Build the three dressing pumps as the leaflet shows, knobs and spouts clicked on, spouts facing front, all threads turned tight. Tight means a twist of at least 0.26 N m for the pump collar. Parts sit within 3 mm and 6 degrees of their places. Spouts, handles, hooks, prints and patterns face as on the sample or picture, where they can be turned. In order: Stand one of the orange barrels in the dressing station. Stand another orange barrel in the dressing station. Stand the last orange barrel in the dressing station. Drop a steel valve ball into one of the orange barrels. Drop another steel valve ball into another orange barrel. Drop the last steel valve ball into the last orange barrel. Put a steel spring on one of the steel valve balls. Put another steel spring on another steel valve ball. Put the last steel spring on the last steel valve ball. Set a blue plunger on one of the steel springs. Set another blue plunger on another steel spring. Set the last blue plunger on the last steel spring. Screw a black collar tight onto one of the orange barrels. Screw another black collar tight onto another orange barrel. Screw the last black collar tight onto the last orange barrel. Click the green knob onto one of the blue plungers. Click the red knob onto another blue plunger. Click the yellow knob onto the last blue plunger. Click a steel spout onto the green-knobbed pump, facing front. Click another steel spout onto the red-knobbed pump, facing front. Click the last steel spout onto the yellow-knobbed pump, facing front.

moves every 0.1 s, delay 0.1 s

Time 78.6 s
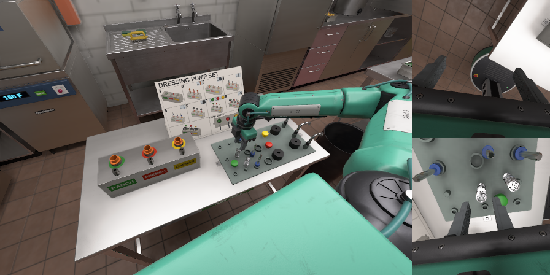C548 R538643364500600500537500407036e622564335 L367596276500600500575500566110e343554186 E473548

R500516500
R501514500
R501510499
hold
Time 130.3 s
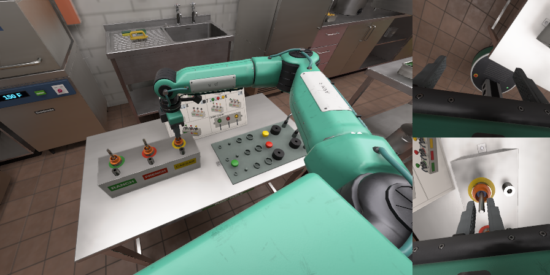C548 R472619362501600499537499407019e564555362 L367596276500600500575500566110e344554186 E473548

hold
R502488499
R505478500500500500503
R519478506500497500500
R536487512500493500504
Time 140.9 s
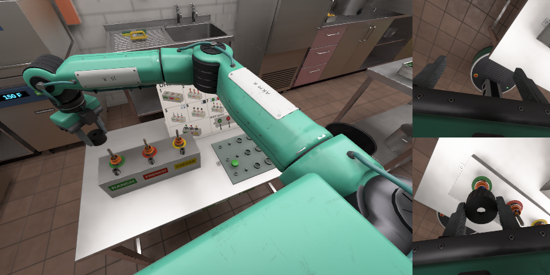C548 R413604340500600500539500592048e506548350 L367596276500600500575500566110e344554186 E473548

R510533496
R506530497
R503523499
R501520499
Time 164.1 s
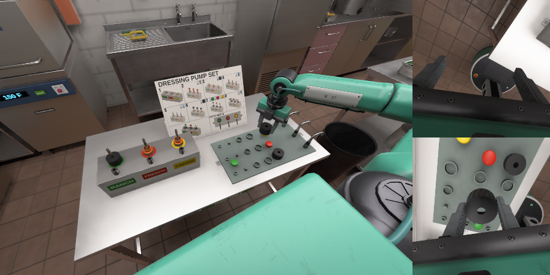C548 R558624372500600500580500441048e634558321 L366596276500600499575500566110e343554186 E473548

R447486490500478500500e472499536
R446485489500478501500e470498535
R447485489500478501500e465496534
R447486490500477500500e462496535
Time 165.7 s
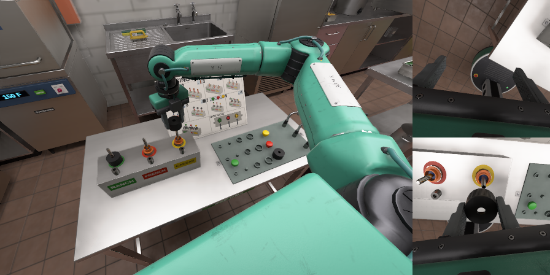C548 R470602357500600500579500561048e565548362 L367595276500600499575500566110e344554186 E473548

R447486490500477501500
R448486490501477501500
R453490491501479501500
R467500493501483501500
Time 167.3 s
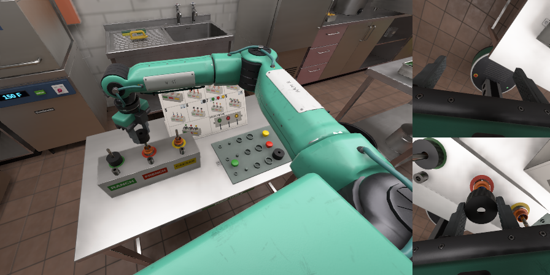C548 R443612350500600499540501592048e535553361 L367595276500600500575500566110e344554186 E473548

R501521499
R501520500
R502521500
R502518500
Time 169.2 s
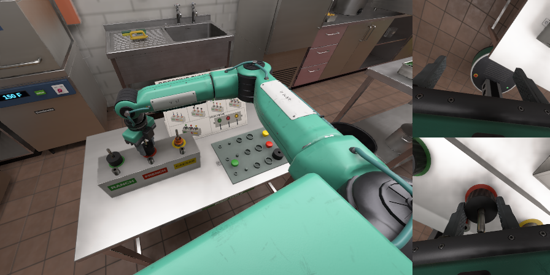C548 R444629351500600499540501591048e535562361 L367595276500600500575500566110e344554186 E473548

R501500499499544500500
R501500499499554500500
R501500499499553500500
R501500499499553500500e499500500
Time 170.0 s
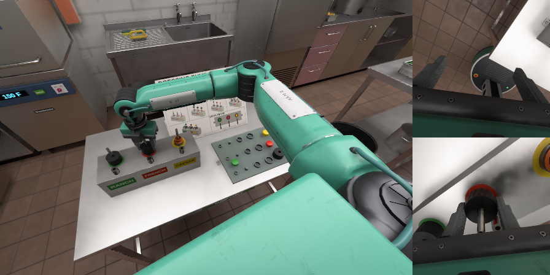C548 R444628351500600500597499476048e535562361 L367594276500600500575500566110e344554186 E473548

R500500499498554501500
R500500499498554501500
R500500499498554501500
R500500499498554501500
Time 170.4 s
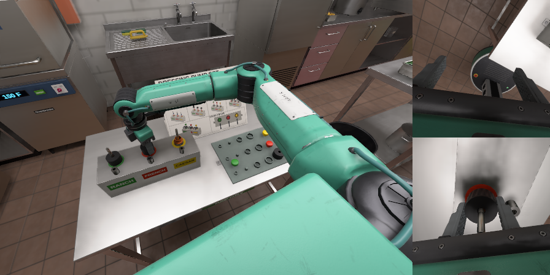C548 R444628351501600500552499415048e535564361 L367594276500600500575500566110e344554186 E473548

R500500499499554501500
R500500499499554501500
R500500499499554501500
R500500499499554501500
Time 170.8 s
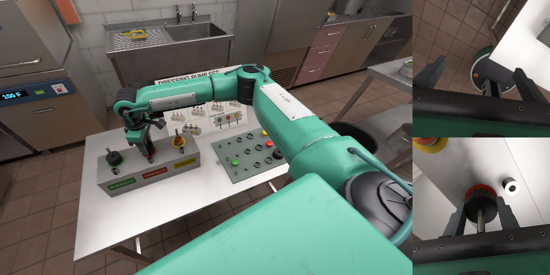C548 R444628351501600499475500403048e535565361 L367594276500600500575500566110e344554186 E473548

R500500499499554501500
R500500499499553501500e500504499
R500500499499553501500
R500500499499554501500
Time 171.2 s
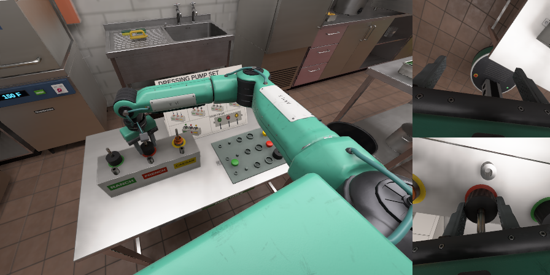C548 R444629351501600499420500441048e535567361 L367595276500600500575500566110e344554186 E473548

R500500499499554501500
R500500499499554501500
R500500499499554501500
R500500499499554501500e500503500
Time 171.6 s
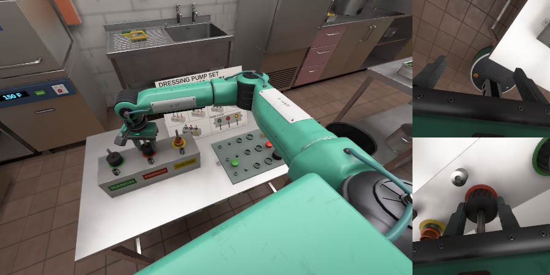C548 R444630351501600499403501525048e535570360 L367596276500600500575500566110e344554186 E473548

R500500499500551501500
R500500499500539501500
R500500499500524501510
R500500499500511501500
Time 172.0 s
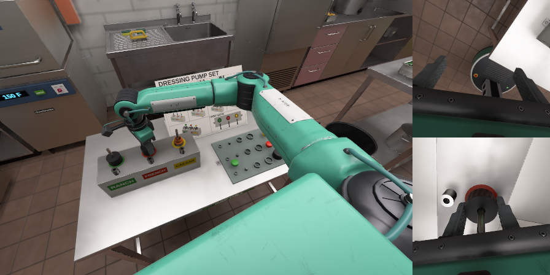C548 R444629351501600499435501576048e535570360 L367595276500600500575500566110e344554186 E473548

hold
hold
R502499500500496500500
R502499500500478500500
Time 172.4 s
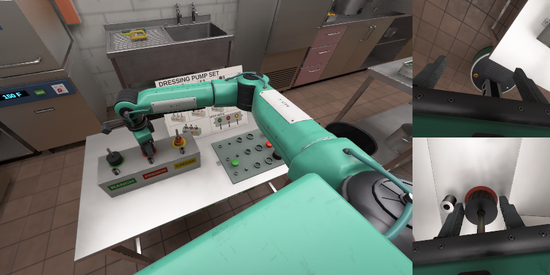C548 R444629350500600499442501582058e535571360 L367595276500600500575500566110e344554186 E473548

R501499500500457501500
R501499499500447501500
R502499499501444501500
R501499499501444501500
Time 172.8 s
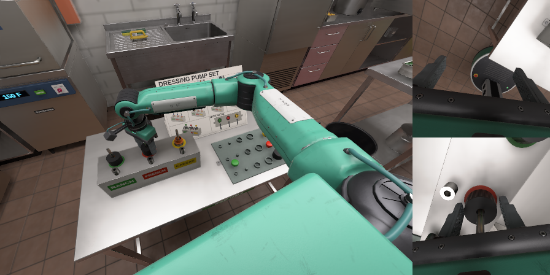C548 R444630350500600498410501543058e536570360 L367595276500600500575500566110e344554186 E473548

R501499500501444501500
R501499500500445500500
R502499500500445500500
R502499499501445501500
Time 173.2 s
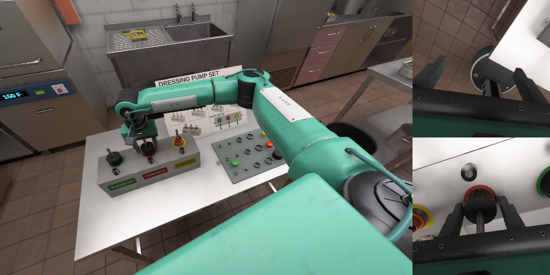C548 R443629350500600498411499454058e535568361 L367595276500600500575500566110e344554186 E473548

R502499499501445501500
R501499500501444501500
R501499500500444501500
R501499500500444500500
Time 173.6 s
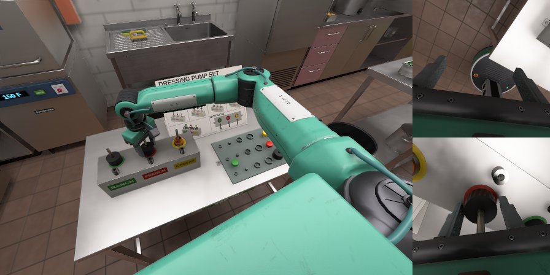C548 R444629350500600499472499404058e535566361 L367595276500600500575500566110e344554186 E473548

R501499500501445500500
R501499499501445501500
R502499499500445501500
R502499499500444500500
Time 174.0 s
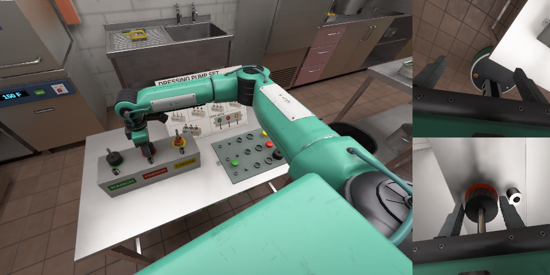C548 R444629350500600499551499414058e535565361 L367595276500600500575500566110e344554186 E473548

R502499500501445500500
R501499500501444501500e498495500
R501499500500445501500
R501499499500445500500
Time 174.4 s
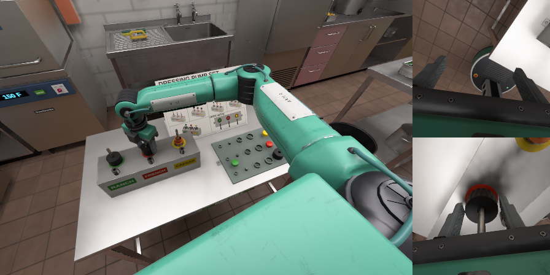C548 R444630350500600499598500478058e535564361 L367595276500600500575500566110e344554186 E473548

R502499499500445500500
R501499500501444501500
R501499500501445501500
R502499499501444500500
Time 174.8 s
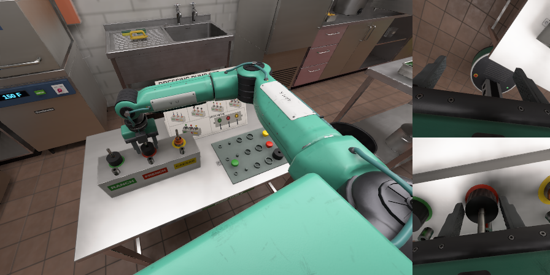C548 R443630351499600499583501556058e535563361 L367595276500600500575500566110e344554186 E473548

R502499499500448500500
R501500499500461500500
R501500500500476500500
R501499500500489500500
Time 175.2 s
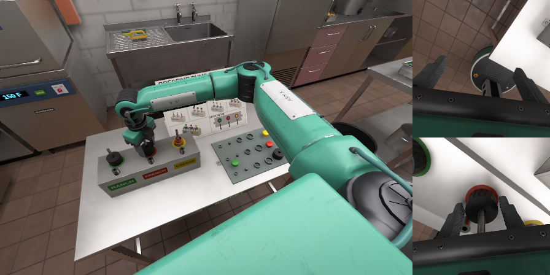C548 R444630350500600498532502595058e535563361 L367595276500600500575500566110e344554186 E473548

hold
hold
R502499499500500500481
hold
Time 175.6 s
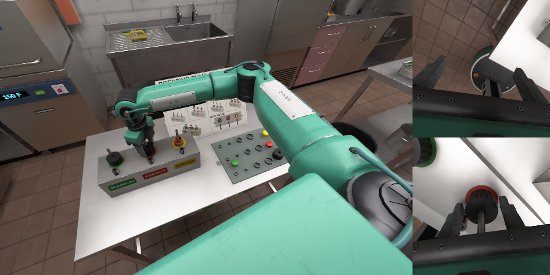C548 R443630350500600498526502596054e535563361 L367595276500600500575500566110e344554186 E473548

hold
hold
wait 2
R501500499500522500500
R501500499500544500500
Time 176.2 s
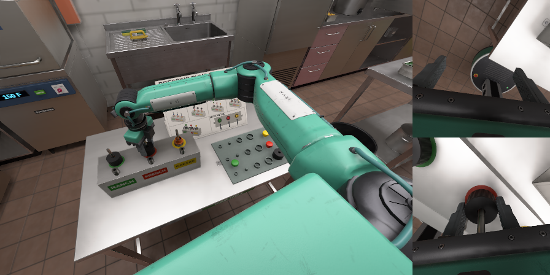C548 R444630350500600498529502596048e535563361 L367595276500600500575500566110e344554186 E473548

R501500499500553500500
R501500499500554500500e500499500
R501500499499555500500
R501500498499555500500
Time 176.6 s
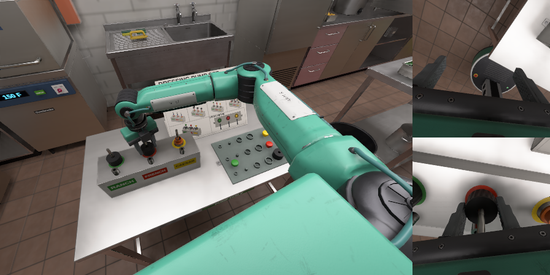C548 R443629351500600499587501549048e535562361 L367595276500600499575500566110e344554186 E473548

R501500498499554500500
R501500498499554500500
R501500498499554500500
R500500498498554500500
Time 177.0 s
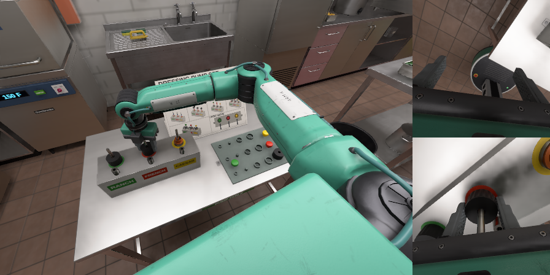C548 R444630351500600500596500471048e535564361 L367595276500600500575500566110e344554186 E473548

R500500498498554500500
R500500498498554500500
R500500498498554500500
R500500498498553501500
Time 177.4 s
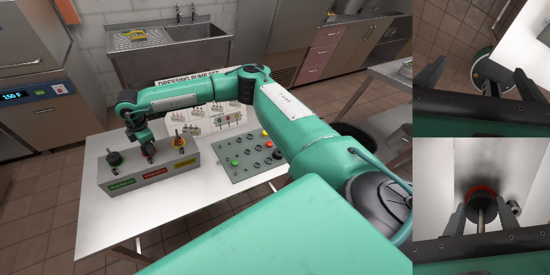C548 R444630351500600500546500411048e535565361 L367595276500600500575500566110e344554186 E473548

R499500499498554501500e498504499
R499500499498554501500
R499500499498554501500
R499500499498554501500
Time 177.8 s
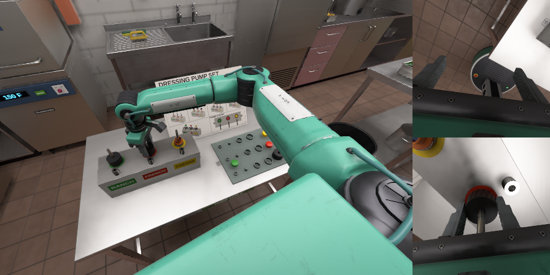C548 R444631351501600500470500405048e534567361 L367596276500600500575500566110e344554186 E473548

R499500499498554502500
R499500499498554502500e501504500
R499500500498554502500
R499500500499554502500
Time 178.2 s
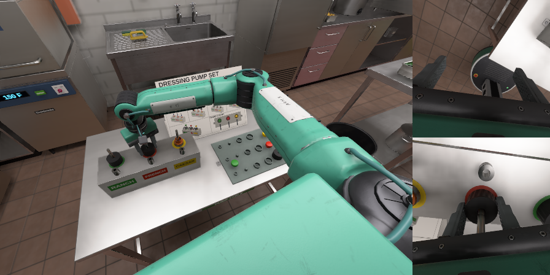C548 R444630350502600499411501454048e534568361 L367595276500600500575500566110e344554186 E473548

R500500500499555502500
R500500500499551502500
R500500500499535502500
R500499500500518502500
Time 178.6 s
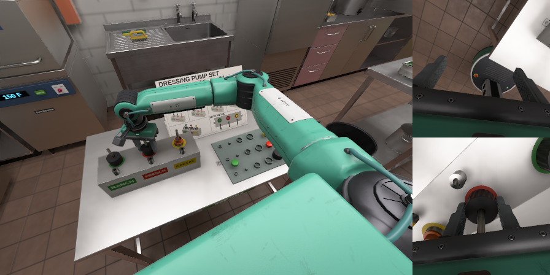C548 R444630350501600499404502527048e535570360 L367595276500600500575500566110e344554186 E473548

R500499500500509502500
R500499500500507502500
R500499500500507502500
R500499500500507502500
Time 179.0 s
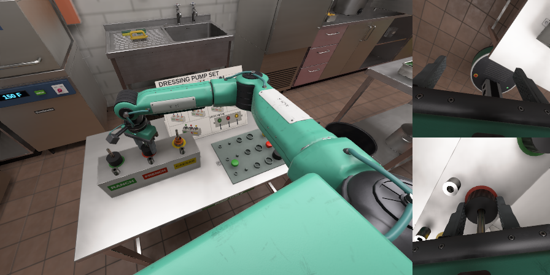C548 R444630350501600498408502540048e535570360 L367595276500600500575500566110e344554186 E473548

R500499500500507502500
R501499500500507502500
R501499500500507502500
R501499500500508502500
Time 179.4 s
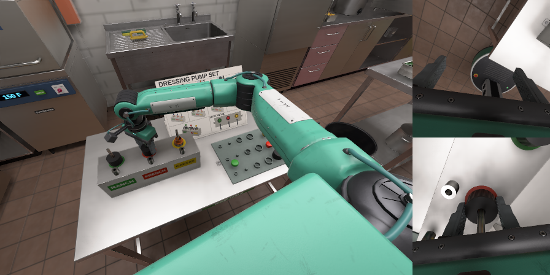C548 R444630350501600498413502549048e535570360 L367595276500600500575500566110e344554186 E473548

R501499500500508502500
R501499500500507502500
R501499500500506502500
R501499500500505502500
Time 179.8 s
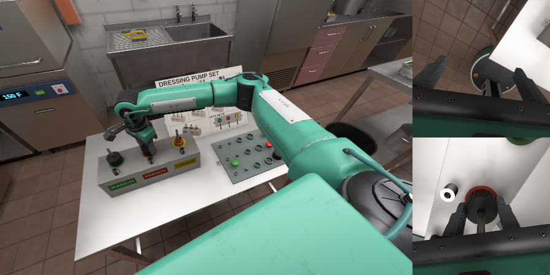C548 R444630350501600498418502557048e535571360 L367595276500600500575500566110e344554186 E473548

hold
R501499500500503502500
R501499500500503501500
R501499500500504502500
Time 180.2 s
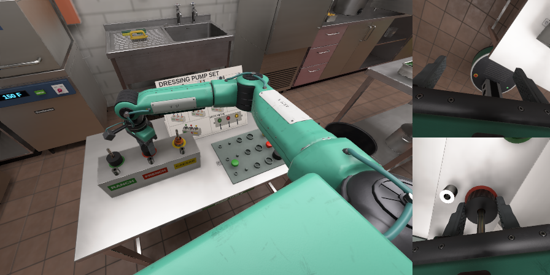C548 R444630350501600498420502560048e535571360 L367595276500600500575500566110e344554186 E473548

hold
R501499500500503501500
R501499500500504501500
hold
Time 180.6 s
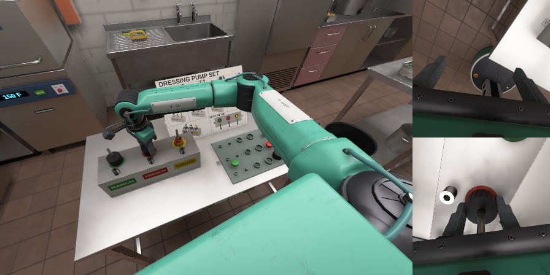C548 R444630350501600498422502563048e535571360 L367595276500600500575500566110e344554186 E473548

R501499500500503501500
R501499500500503501500
R501499500500504501500
R501499500500500500500
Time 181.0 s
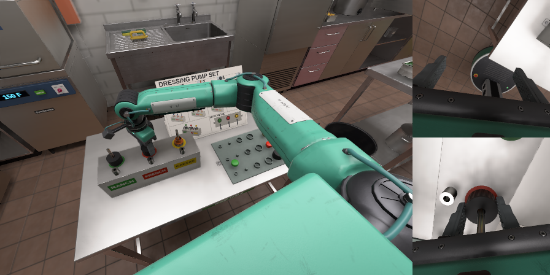C548 R444630350501600498424502565048e535571360 L367595276500600500575500566110e344554186 E473548

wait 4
R501499500500502500500
R501499500500504500500
hold
hold
R501499500500505500510
hold
hold
hold
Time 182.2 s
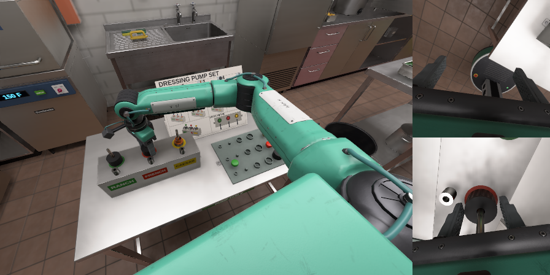C548 R444630351501600498426502567058e535571360 L367595276500600500575500566110e344554186 E473548

R502497499
R502488499
R502475499500499500500
R505460500500493500500
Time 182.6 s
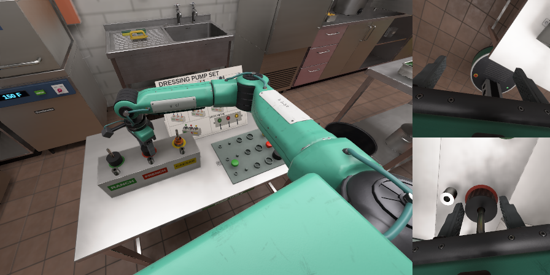C548 R444627350501600498427502568058e535569360 L367595276500600500575500566110e344554186 E473548

R511451501500486500500
R527459502500481500500
R543474503500478500503
R553488505500477500500
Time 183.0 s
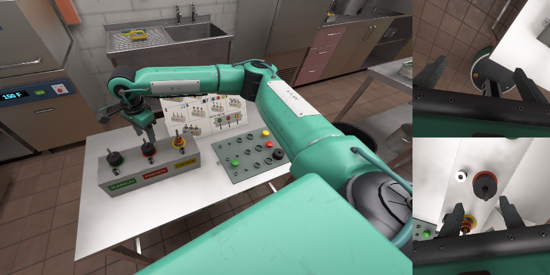C548 R451610351501600498414502551058e545561363 L367595276500600500575500566110e344554186 E473548

R558496506500476500500
R559501506500476500500
R558503505500476500500
R557506505500476500500
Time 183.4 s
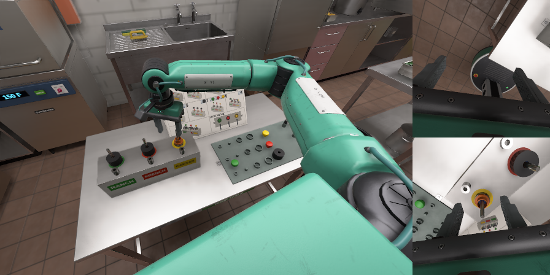C548 R475609353501600499402501518061e569561361 L367595276500600500575500566110e344554186 E473548

R557509505500477500500
R558512506500477500500
R556514506500477500500e554501480
R556517505500477499500
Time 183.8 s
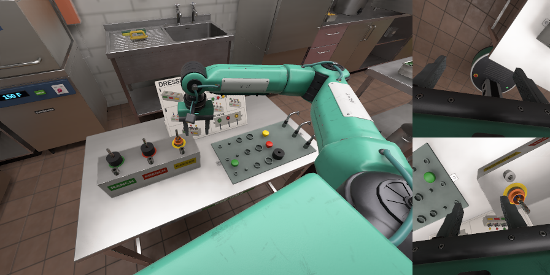C548 R496612355500600500401500488061e588562357 L367595276500600500575500566110e344554186 E473548

R555518505500477500500
R555518505500477500500
R555518506501476500503
R555518505501476500500
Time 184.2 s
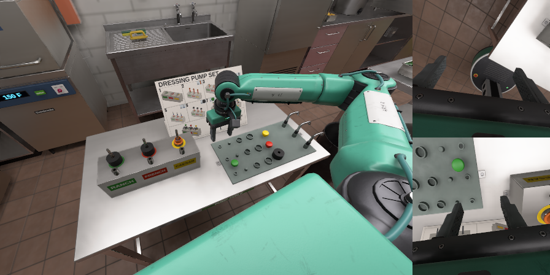C548 R522621358500600500413500451061e615563341 L367595276500600500575500566110e343554186 E473548

R555518505500477500500
R555518505500477500500
R554518505500476500500
R554518505500476499500
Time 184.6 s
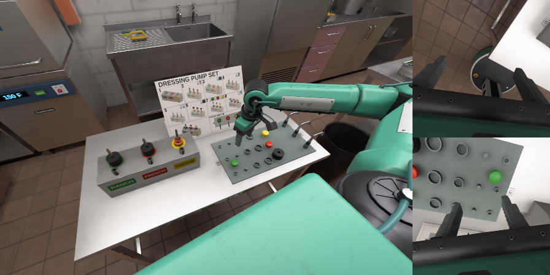C548 R542628360500600500431500428064e628562329 L366595276500600500575500566110e343554186 E473548

R554518505501477499500
R554518505501477500500
R555518505500476500500
R554518505500476500500
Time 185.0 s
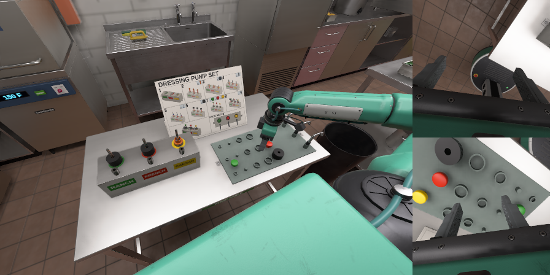C548 R568637362500600500463500407064e642557309 L366595276500600500575500566110e343554186 E473548

R550519504500478500500
R535521502500482500500e507498488
R517521501501487500500e501503499
R506513501501493500500e499503502
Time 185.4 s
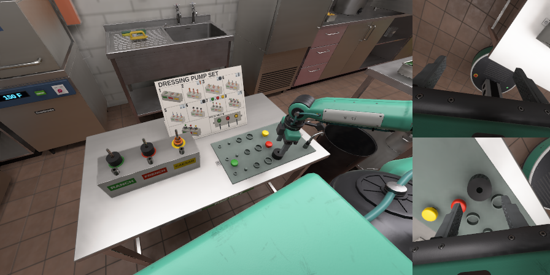C548 R585645364499600499492499400064e644555303 L366595276500600499575500566110e343554187 E473548

hold
hold
hold
hold
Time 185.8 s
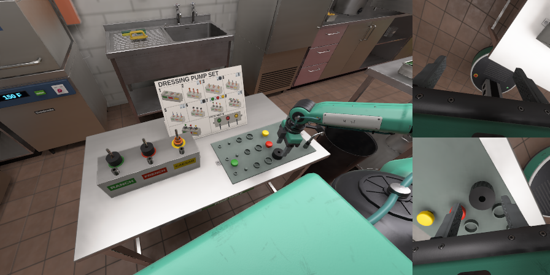C548 R586648364499600500496500400064e645555303 L366595276500600499575500566110e343554187 E473548

hold
R499507499500499499500
R499515498
R499519499
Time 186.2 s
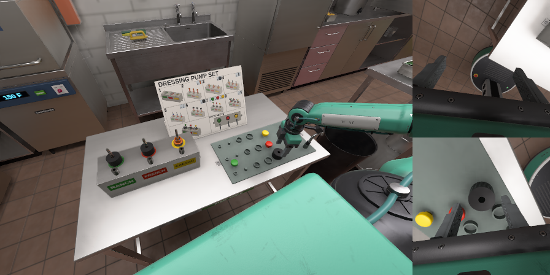C548 R586651364500600500497500400064e644556305 L366595276500600499575500566110e343554187 E473548

R500518499
R500515499
R500510499
R500505499
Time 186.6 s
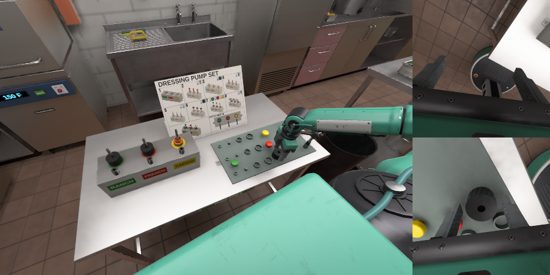C548 R585657364500600500496500400064e643557307 L366595276500600499575500566110e343554186 E473548

hold
hold
R500499499500500500475
hold
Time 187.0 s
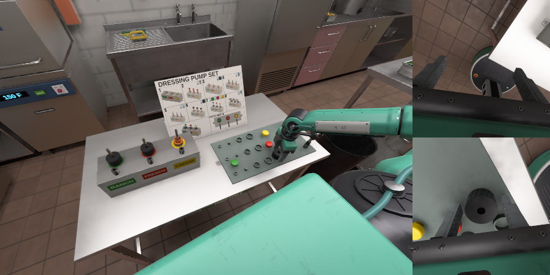C548 R586658364500600500496500400049e642557308 L366595276500600499575500566110e343554186 E473548

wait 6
R501499499
hold
hold
hold
R500488499
R498476499500499500500
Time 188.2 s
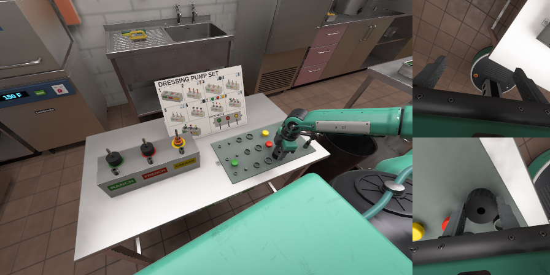C548 R586658363500600500496500400048e643557307 L366595276500600499575500566110e343554186 E473548

R488466499500493500500
R475462499500485500500
R461466499500477500500
R453473499500471500500
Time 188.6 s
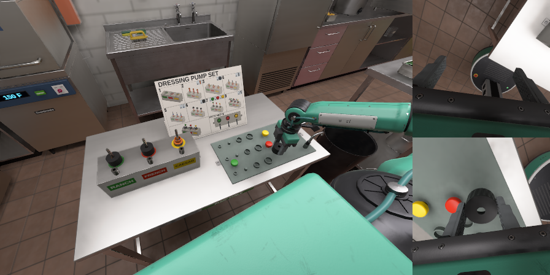C548 R579644364500600500511500401048e642556308 L366595276500600500575500566110e343554187 E473548

R448476499500468500500
R448477499500467500500
R449477498500468500500e476508536
R449476498500468500500e474505536
